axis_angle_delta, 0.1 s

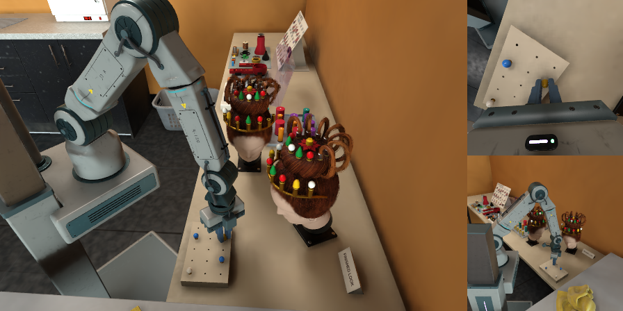R 183 -390 -17, 0 0 -100, 97 -25 0, 13. Base. Camera -176 -779 674, 57 55 -61, 68 -74 -2

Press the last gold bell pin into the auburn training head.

position: 0.0 0.0 1.2; gripper: 0.0
base: 0.0 0.0 0.0
